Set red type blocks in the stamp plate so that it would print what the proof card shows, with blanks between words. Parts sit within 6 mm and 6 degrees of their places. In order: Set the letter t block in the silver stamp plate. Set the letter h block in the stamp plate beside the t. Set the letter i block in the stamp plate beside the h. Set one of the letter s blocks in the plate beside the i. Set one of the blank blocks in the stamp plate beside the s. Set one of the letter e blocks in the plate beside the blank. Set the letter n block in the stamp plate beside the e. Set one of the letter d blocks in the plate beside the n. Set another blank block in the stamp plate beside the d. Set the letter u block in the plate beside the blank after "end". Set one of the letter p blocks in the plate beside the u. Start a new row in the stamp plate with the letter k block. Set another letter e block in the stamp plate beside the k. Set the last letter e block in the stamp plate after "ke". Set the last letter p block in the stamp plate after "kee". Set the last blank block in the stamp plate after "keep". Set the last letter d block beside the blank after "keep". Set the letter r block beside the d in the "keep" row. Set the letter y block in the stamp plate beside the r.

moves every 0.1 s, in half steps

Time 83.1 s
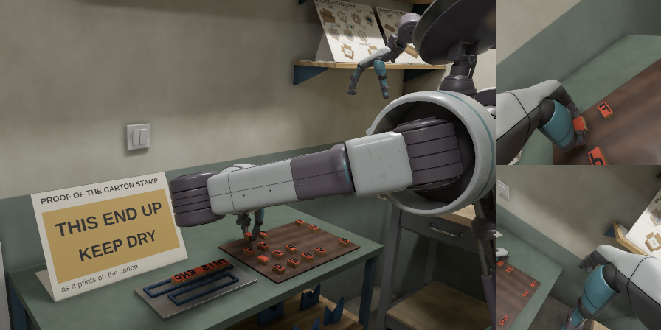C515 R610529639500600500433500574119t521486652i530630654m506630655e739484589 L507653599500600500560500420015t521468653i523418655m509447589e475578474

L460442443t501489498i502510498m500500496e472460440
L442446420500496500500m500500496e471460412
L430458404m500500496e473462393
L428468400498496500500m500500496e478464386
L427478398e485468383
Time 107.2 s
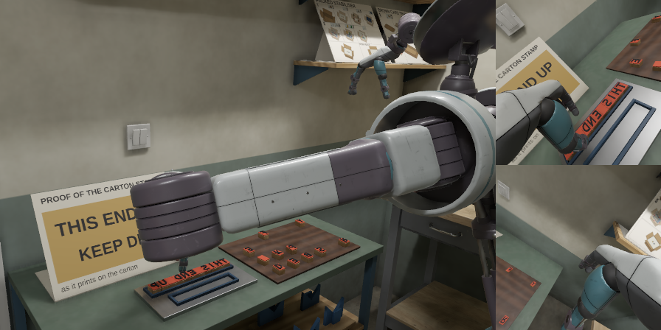C515 R610529639500600500433500574119t521486652i530630654m506630655e739484589 L459643525499600500530500405029t521476653i522408655m509445592e478553390

L576486556500580498500
L578488556500582498500
L581492558502582498500
L581494558502582498500
L582498557500582498500e473524591
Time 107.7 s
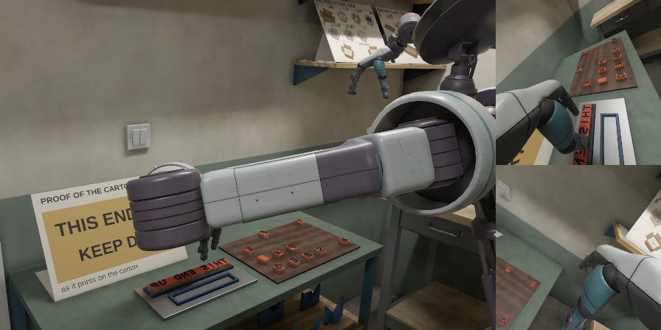C515 R610529639500600500433500574119t521486652i530630654m506630655e739484589 L479640538499600500462500407029t521476653i522408655m509446593e473556404

L582500557500582498500e473524603
L583502559498582498500
L583504559498582498500
L581506558498582498500
L581510558500582498500e496528635
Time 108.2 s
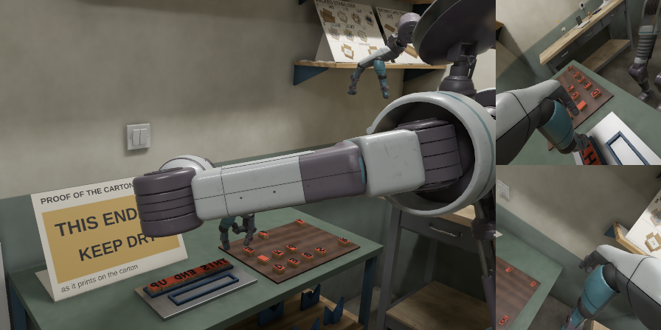C515 R610529639500600500433500574119t521486652i530630654m506630655e739484589 L499641552499600500411500454029t521476653i522408655m509446593e468564431

L582512557498582498500e501524642
L582514557498580500500e510520647
L582518557498580500500e519522649
L581518558498582500500e527518652
L580524556498582500500e538518652
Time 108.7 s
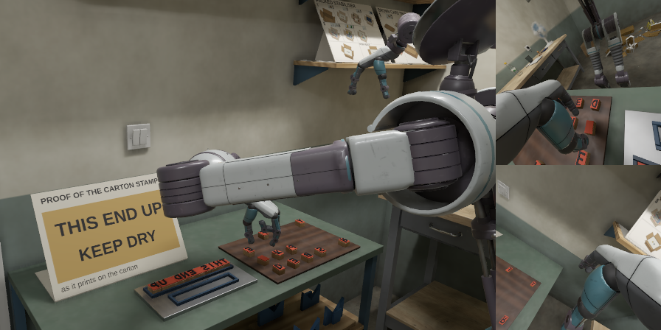C515 R610529639501600500433500574119t521486652i530630654m506630655e739484588 L520645566501600501402500522029t521476653i522408655m509446593e471569466

L578530554498580502500e547518646
L564530547498568502500e548514623
L552534535498556502500e544514599
L530528519498538502500e531510563
L514518508500524502500e517504535
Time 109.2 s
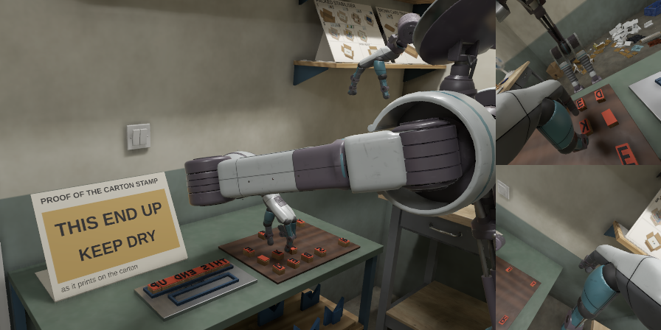C515 R610529639500600500433500574119t521486652i530630654m506630655e739484589 L532652575500600500424500565029t521476653i522408655m509446593e481573493

L500506502500512500500
hold
hold
hold
L497514496500498502500t500499500i500501500
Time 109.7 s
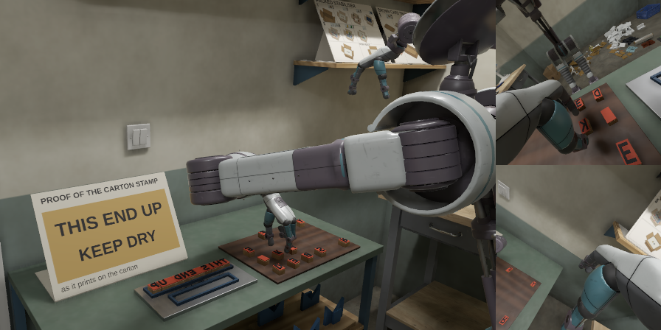C515 R610529639500600500433500574119t521486652i530630654m506630655e739484589 L532652575500600500427500568029t521476653i522408655m509446593e482573495

L495524493t500495500i500504500
L494528491500498500500
L497518496t500495500i500504500
L500510500t500496500i501505500
Lt500496500
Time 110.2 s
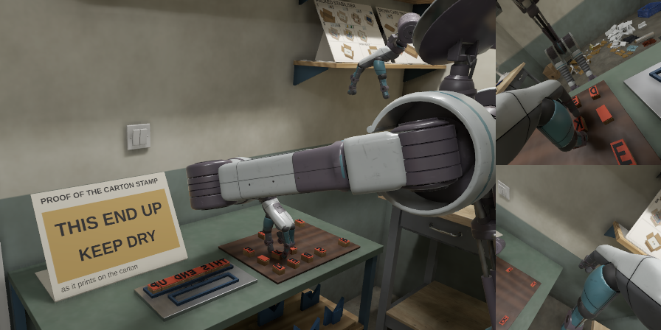C515 R610529639500600500433500574119t521486652i530630654m506630655e739484589 L531657574500600500426500567020t521470653i522414655m509446593e482575494

Lt500496500i501504500
Lt500496500i500504500
Lt500495500i500504500
L500494498t500498499i500502499
L497480496t501494498i501505498m500500498
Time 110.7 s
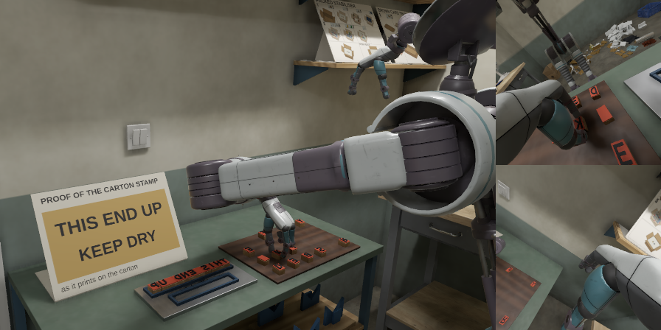C515 R610529639500600500433500574119t521486652i530630654m506630655e739484589 L531656574500600500426500567016t521467653i523416655m509446593e482575494

L493466493500494500500t501490498i501509498m500501496
L488458488500482500500t501490498i501509498e480478471
L482458481500466500500m500500496e472478448
L475460474500450500500i501510498m500500496e465482427
L470468469500436498500m500500496e463490405
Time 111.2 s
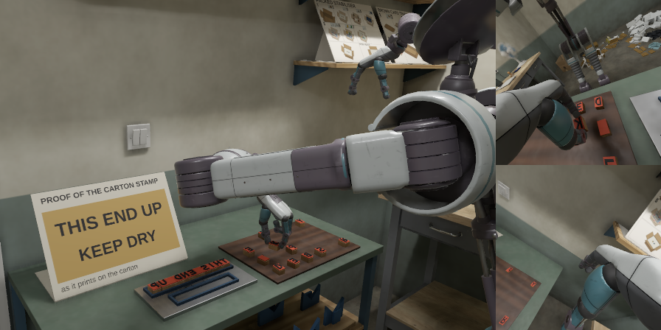C515 R610529639500600500433500574119t521486652i530630654m506630655e739484589 L527647569499600500411499546014t522466653i523417654m509446586e477571485

L467474466500426498500m500500496e462492389
L467478466502420498500e466490380
L466482464502420498500m500500496e472490375
L464484464502420498500e477486372
L464488462502420498500m500500497e483486373
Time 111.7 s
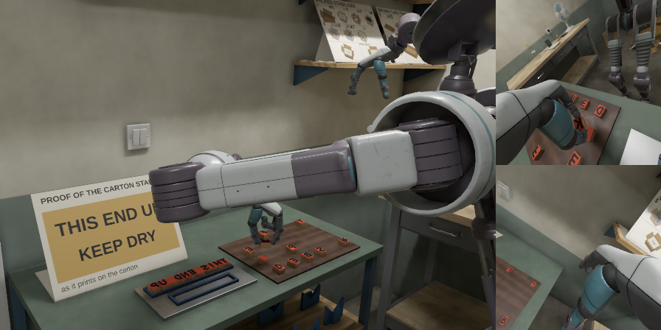C515 R610529639500600500433500574119t521486652i530630654m506630655e739484589 L519642561500600499402499480014t522466653i523417654m509446581e469568457

L462492461502418500500m500499498e490482374
L462494461502418500500e497478378
L462496461502418500500e502476385
L464498462502420500500e506476393
L464502460502420500500e509478400
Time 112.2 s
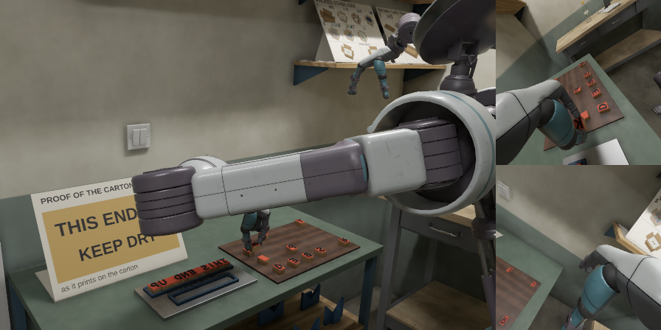C515 R610529639500600500433500574119t521486652i530630654m506630655e739484589 L510641552500600499438499422015t522466653i523417654m509445580e468562429

L464504462502420500500e514492406
L464504462502420500500e523518408
L464506464502422500500e527534419
L464508462502422502500
L464512464503420504500
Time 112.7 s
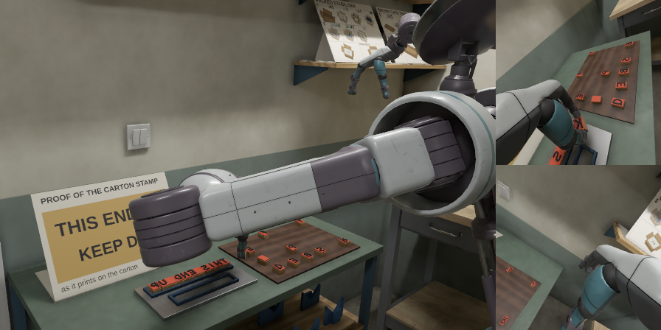C515 R610529639500600500433500574119t521486652i530630654m506630655e739484589 L501642542501600499501499400015t522466653i523417654m509445579e473565408

L464516464503418504500
L465520466500418502500
L467524468500424502500
L470532473500436502500
L478534480498450502500
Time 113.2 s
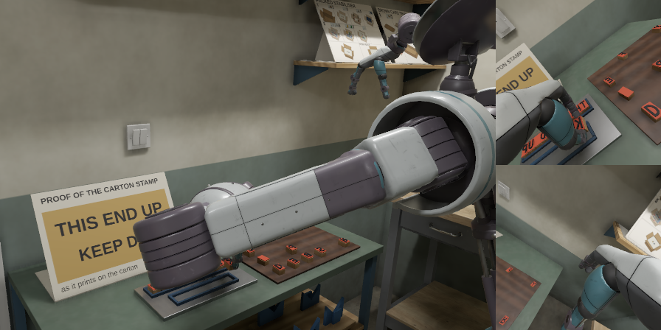C515 R610529639500600500433500574119t521486652i530630654m506630655e739484589 L493648534501600501559500420015t522466653i523417654m509445579e476571402

L488526490498468502500
L497514496498482502500
hold
hold
L500502500
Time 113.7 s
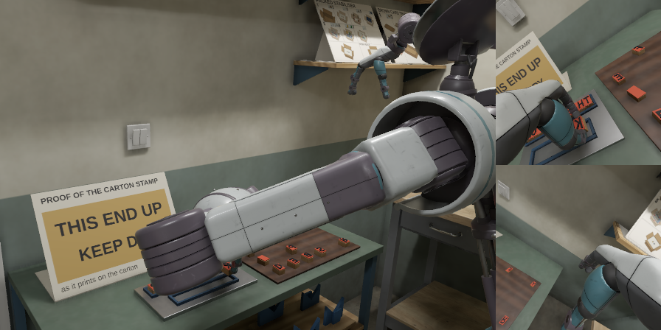C515 R610529639500600500433500574119t521486652i530630654m506630655e739484589 L492650534500600500568500427015t522466653i523417654m509445579e477574404

L500502500500500502500
hold
Lt500491498m500499499
hold
L502502498500502500500e498492500
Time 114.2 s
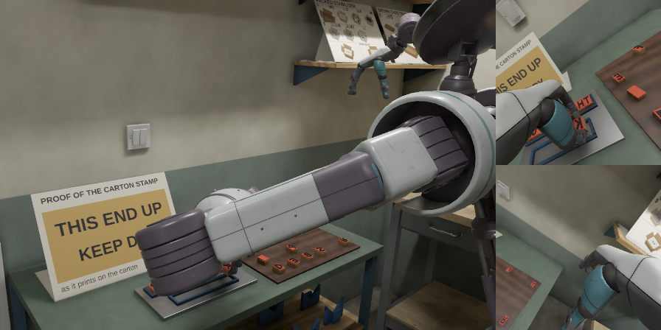C515 R610529639500600500433500574119t521486652i530630654m506630655e739484589 L492650534500600500568500427015t521466653i523417654m509444579e477575404

L501508496500504500500
L501516496
L500526498
L500524500
L500518500
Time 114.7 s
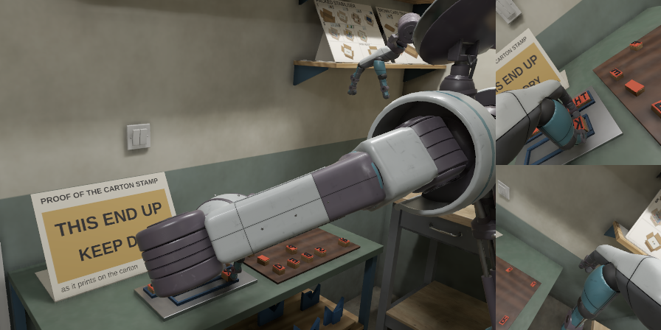C515 R610529639500600500433500574119t521486652i530630654m506630655e739484589 L492655533500600500567500426015t521466653i523417654m509444579e477575404

L502510502
L503508504
hold
hold
hold
L500502500t500495499i501505499
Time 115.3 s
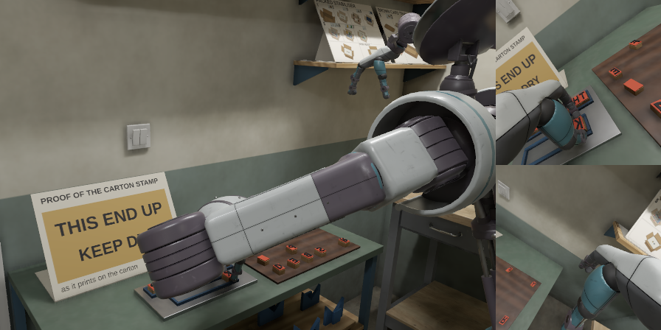C515 R610529639500600500433500574119t521486652i530630654m506630655e739484589 L493656533500600500567500426015t521466653i523417654m509444579e477576405

Lt500499500i500501500
Lt500501500i500499500
hold
Lt500501500i500499500
L500498500t500501500i500499500
L502484500t500505500i499495500
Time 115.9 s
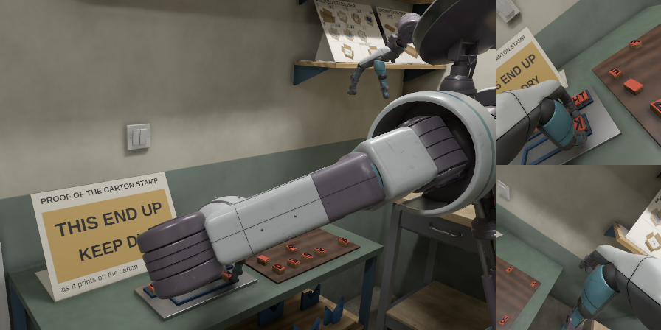C515 R610529639500600500433500574119t521486652i530630654m506630655e739484589 L493656533500600500567500426019t521468653i523414655m509444579e477576405

L507468503t501509500i499492500m500501506
L523450512i499494500m500502509
L545440524500498498500t501504500m500501510
L570444537500496498500t500501500m500500507e486516562
L588458546498496500500m499500505e486534586
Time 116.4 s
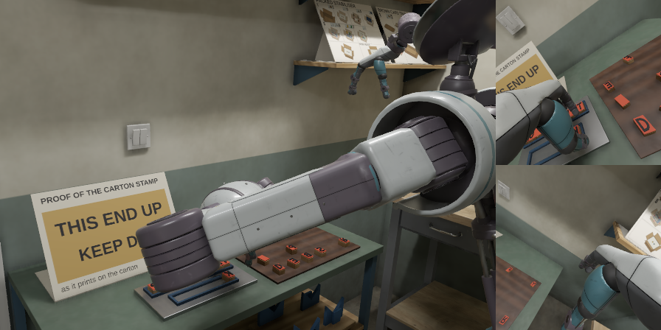C515 R610529639500600500433500574119t521486652i530630654m506630655e739484589 L503644539501600501568500427029t522476653i522408655m509446590e475576410

L602476553e492550605
L604488555498498500500m500500502e502562614
L604502555500496500500e511566618
L606514553500496500500m500500501e519570621
L602526553e529570617
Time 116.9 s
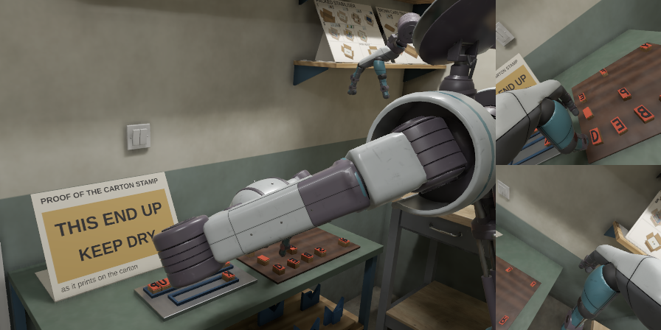C515 R610529639500600500433500574119t521486652i530630654m506630655e739484589 L529643552500600500570500429029t522477653i522407655m509446592e476591437

L595536551498498500500e537568607
L575542538500496500500e536556581
L550542525500496500500
L524534510500496500500
L507518505
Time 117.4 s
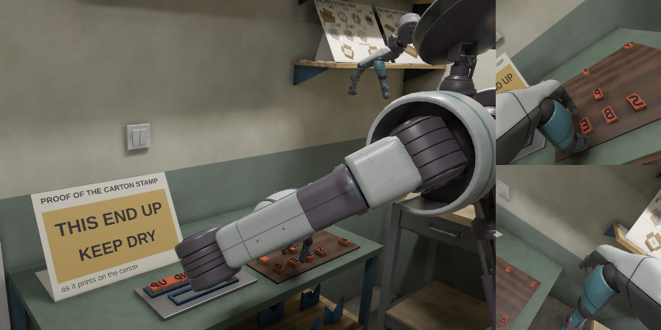C515 R610529639500600500433500574119t521486652i530630654m506630655e739484589 L543652559500600500573500431029t522477653i522407655m508446593e484604455

hold
hold
hold
L505514505500498500500t500498500i500502500
L510524510500496500500t500495500i501505500
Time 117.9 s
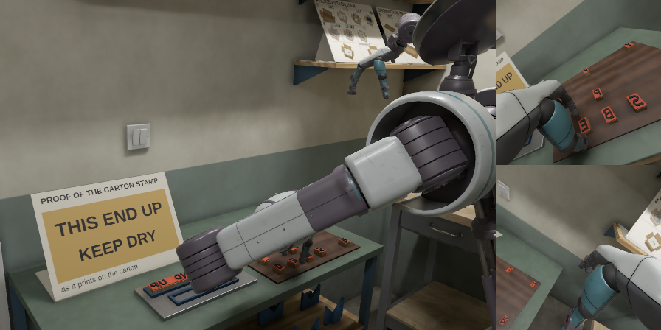C515 R610529639500600500433500574119t521486652i530630654m506630655e739484589 L543654560500600500573500432028t522476653i522408655m508446593e484605455

L510528508t500495500
L503518504t500495500i501505500
L498510500t499496500i500505500
Lt500496500i500505500
L500502500t500496500i500505500
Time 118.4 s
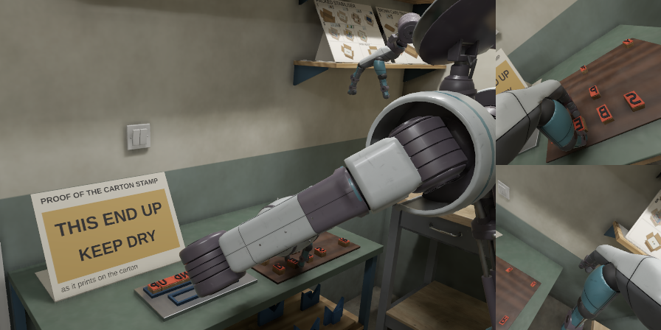C515 R610529639500600500433500574119t521486652i530630654m506630655e739484589 L544658560500600500574500432018t521469653i523416655m508446593e486607456

Lt500495500i500505500
Lt500499500i500502500
L500492498t500496499i501505499m500500499
L497480496t501492498i502509498m500501496
L486460492t501490497i501510497e485476495
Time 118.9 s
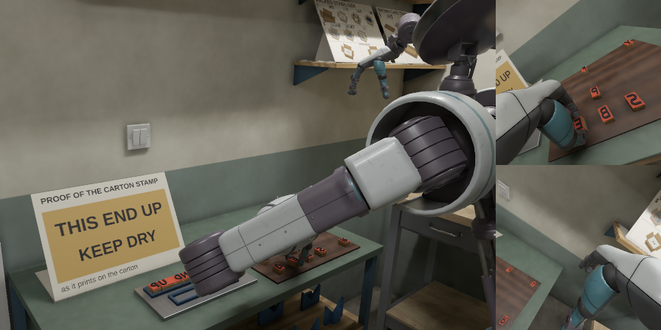C515 R610529639500600500433500574119t521486652i530630654m506630655e739484589 L544655560500600500574500432015t521467653i523417655m508446590e486607456

L468444484500502500500t501488497i501511497m500500496e471458479
L439436467m500500496e461440446
L410442448500504500500m500500496e455430405
L386454437500504500500t501489498m500500496e457418374
L376470428e468416357
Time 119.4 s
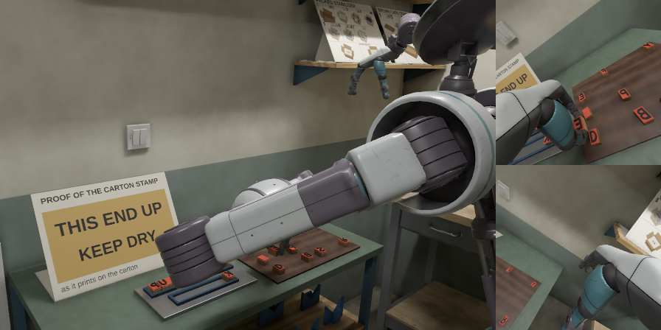C515 R610529639500600500433500574119t521486652i530630654m506630655e739484589 L524642549500600500572500430015t521467653i523418655m509446584e477592439

L374486429500504498500m500500496e482416355
L374500429e495418358
L377512434500504500500e506426373
L388522438m500499498e512438392
L408536449500504500500e515456418
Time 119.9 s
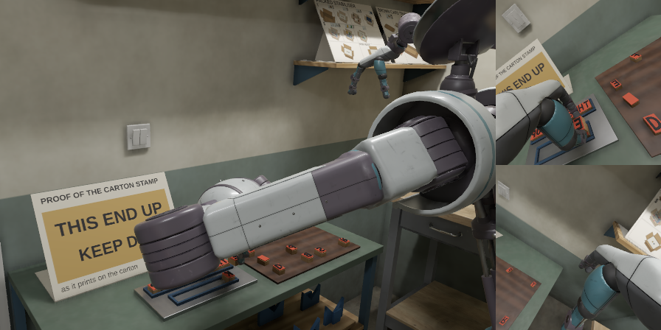C515 R610529639500600500433500574119t521486652i530630654m506630655e739484589 L494644533500600500570500428015t521467653i523418655m509446580e476573407

L436542464
L462534481502504500500m500498499
L486526491500504500500
hold
L500502502
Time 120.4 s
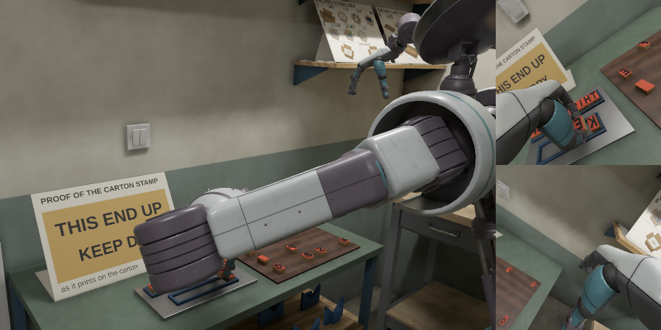C515 R610529639500600500433500574119t521486652i530630654m506630655e739484589 L487650529500600500568500426016t521467653i523418655m509444579e478570399

hold
L500502500
hold
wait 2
L502502500
L504508501
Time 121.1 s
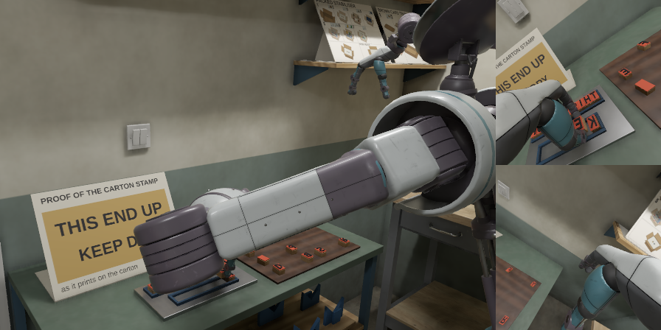C515 R610529639500600500433500574119t521486652i530630654m506630655e739484589 L487650529500600500568500426016t521467653i523418655m509444579e478570399

L504520501
L500526500
L500524500
L500514500
L502508502
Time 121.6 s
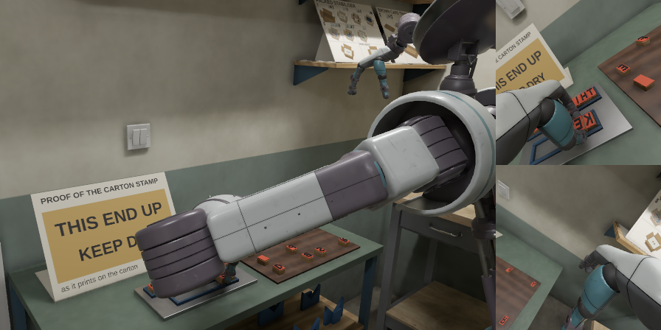C515 R610529639500600500433500574119t521486652i530630654m506630655e739484589 L488655529500600500568500426016t521467653i523418655m509444579e478573400

L503506504
hold
L502502502
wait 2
L502502500t501495499i501506499
L502504500t500501500i500501500
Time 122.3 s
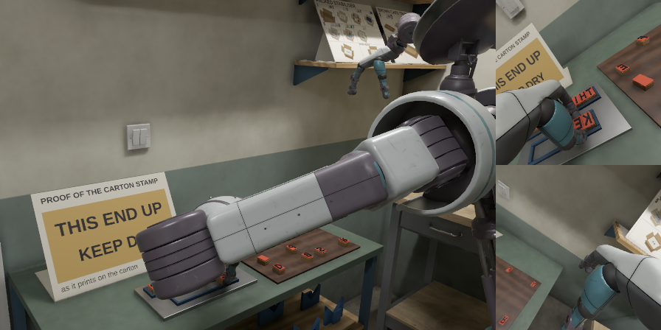C515 R610529639500600500433500574119t521486652i530630654m506630655e739484589 L488656529500600500568500426016t521467653i523417655m509444579e478573400

Li500499500
Lt500501500
L500500500t500501500i500500499
L500496500i500499500
L500484502t500505500i499496500m500500501
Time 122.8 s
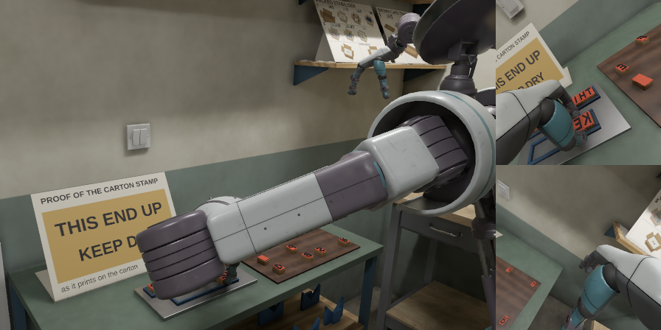C515 R610529639500600500433500574119t521486652i530630654m506630655e739484589 L488656529500600500568500426019t521469653i523415655m509444579e478574400

L502468508t500508500i499492500m500501506
L509450525i499494500m500500507
L519440545m500500507e484500544
L533442583m500500507e476518584
L541456614t501500500m500501506e477538621
